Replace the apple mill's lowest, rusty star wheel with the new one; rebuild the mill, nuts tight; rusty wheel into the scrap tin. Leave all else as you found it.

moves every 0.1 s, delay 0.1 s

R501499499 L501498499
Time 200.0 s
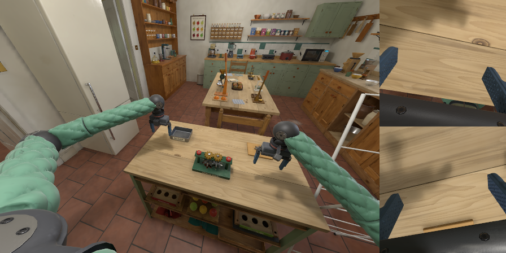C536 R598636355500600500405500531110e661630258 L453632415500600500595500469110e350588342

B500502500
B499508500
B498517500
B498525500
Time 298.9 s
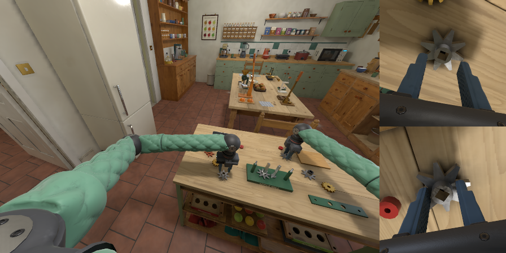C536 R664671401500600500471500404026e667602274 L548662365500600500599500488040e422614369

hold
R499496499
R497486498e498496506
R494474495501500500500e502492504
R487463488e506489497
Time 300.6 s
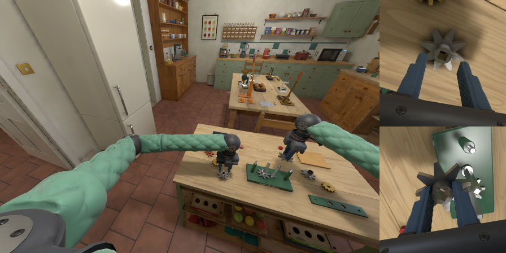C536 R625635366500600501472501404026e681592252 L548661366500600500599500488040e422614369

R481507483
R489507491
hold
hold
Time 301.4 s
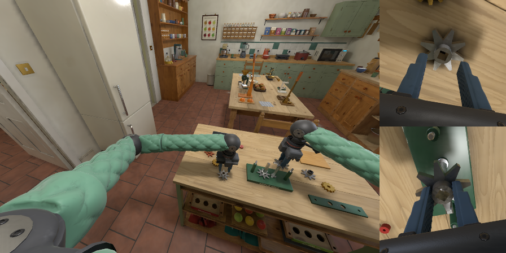C536 R619639360500600500471500404026e681594250 L548661366500600500599500488040e422614369

R499509499
R498505499500501500500
hold
R499498499
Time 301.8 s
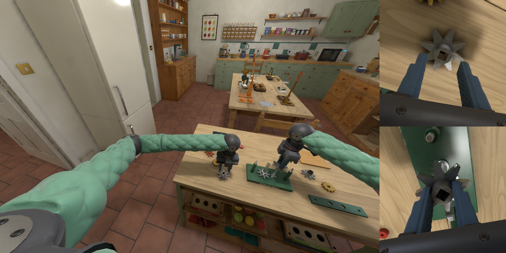C536 R619642360500600500471500404026e680595250 L548661366500600500599500488040e422614369

hold
hold
hold
R499510500 L499508499
R499524500 L499517499
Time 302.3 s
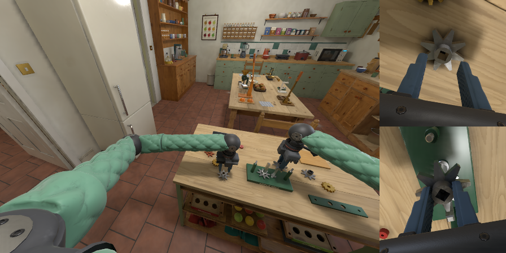C536 R619643360500600500471500404026e680596250 L549662366500600500599500488040e422615369

R499535499 L499521499
R499538499 L499519499
R499530499e495511503 L499511499
R499519499
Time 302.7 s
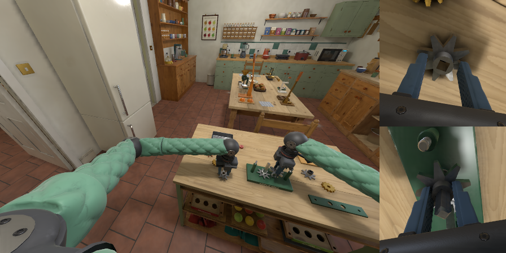C536 R619658360500600500471500404026e679601248 L549671366500600500599500488040e422618367

R499507499
hold
hold
R499498499500500500515 L499499499500500500460
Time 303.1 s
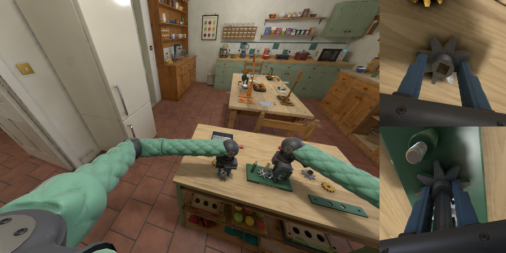C536 R619662360500600500471500404026e678602248 L549671366500600500599500488040e422618367

hold
hold
hold
R498499500
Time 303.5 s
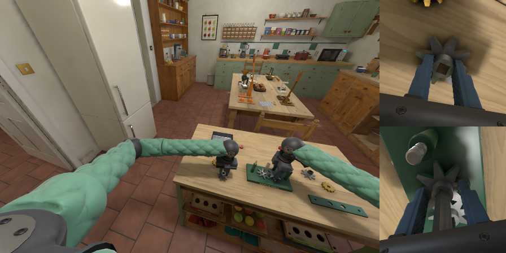C536 R619662360500600500471500404041e678602248 L549671366500600500599500488025e422618367

hold
R499494499 L500492500
R499486499 L501480500e506490506
R499476499 L505466499
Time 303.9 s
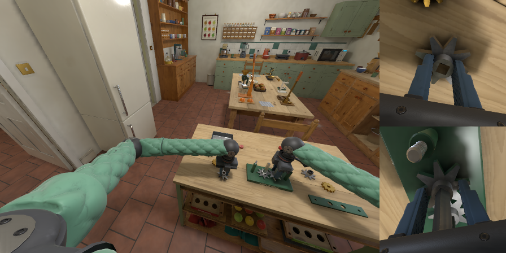C536 R619660360500600500471500404041e679601248 L549667366500600500599500488025e423616368

R499468499 L510455498
R499462499 L518453498
R499459500 L526454499
R504461500 L533462499
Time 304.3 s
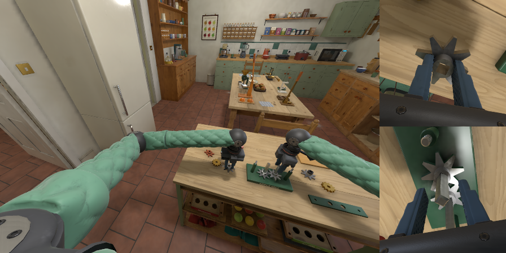C536 R619645360500600501471500404041e680596249 L557649365500600500599500488025e432610373

R513463501 L539466499e546484508
R526472502 L542472498
R538487503 L544477497
R545499504 L546482497
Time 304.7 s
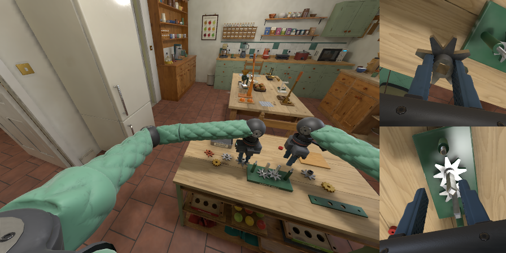C536 R630634361500600500471500404041e682591246 L575637365500600499599500488025e451604375

R547508504e503495493 L548486498
R546513504 L549491498
R545516504 L549496498
R542519503 L542502498e544496490
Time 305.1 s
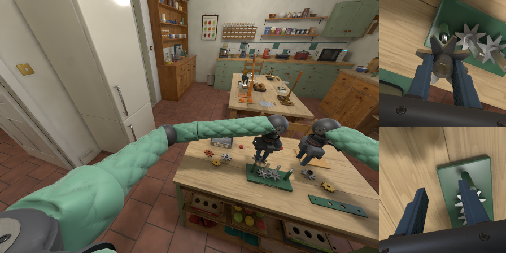C536 R650640363499600500471500404041e684589241 L596634364500600499599500488025e472601373

R543521503 L531507498e534497491
R542523503500500499500 L517507499
R539525503 L505503500
R533524503
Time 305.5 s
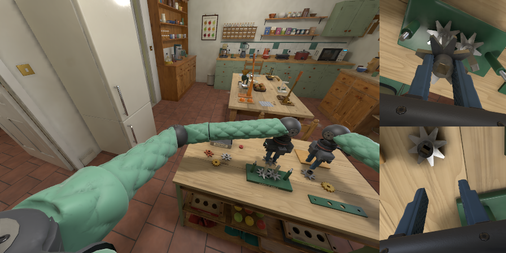C536 R668651365499600500471500404041e683590239 L605638364500600500599500488025e480600370

R524521502
R513515500 L499497499
R504506499
hold
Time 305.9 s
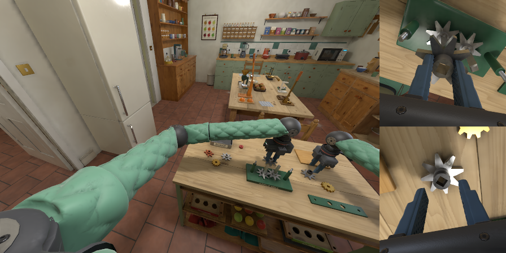C536 R676659366500600500471500404041e683592239 L605638364500600500599500488025e480600370

hold
hold
hold
L499502499
L499506498
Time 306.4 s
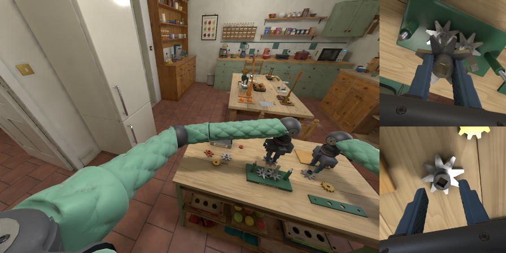C536 R676658366500600500471500404041e683592239 L606638364500600500599500488025e480600370

L499510498
L499510499
L499506499
hold
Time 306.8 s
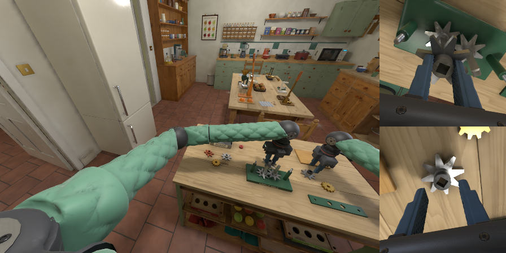C536 R676658366500600500471500404041e683592239 L606642364500600500599500488025e480603369

hold
hold
R499511500 L498508500
R498523501 L499520500
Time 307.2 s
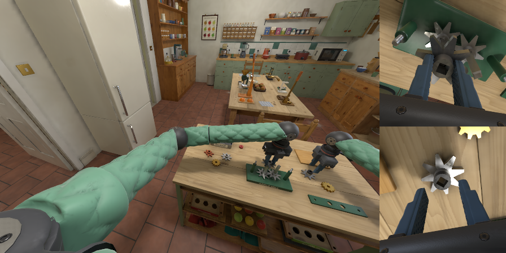C536 R676660366500600500471500404041e683593239 L606644364500600500599500488025e480604369

R498528501 L499531499
R498525500 L499532499
R499515499 L498526499e504511494
L498515499e505506496
